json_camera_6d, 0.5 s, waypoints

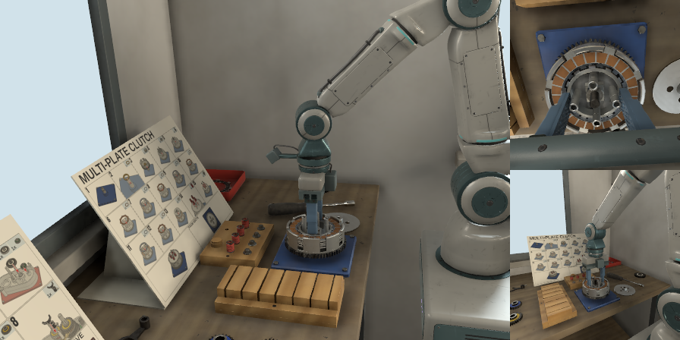R 129 109 1108, 6 93 36, 26 -36 90, 58. Base. Camera 1402, -6 -93 -35
{"arm": {"position": [0.129, 0.109, 1.108], "rotation": [-0.964, -0.039, 0.262, 0.258, -0.358, 0.897], "gripper": 0.058}, "base": [0.000, 0.000, 0.000]}

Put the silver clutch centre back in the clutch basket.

{"arm": {"position": [0.129, 0.109, 1.108], "rotation": [-0.962, -0.038, 0.272, 0.267, -0.358, 0.895], "gripper": 0.070}, "base": [0.000, 0.000, 0.000]}
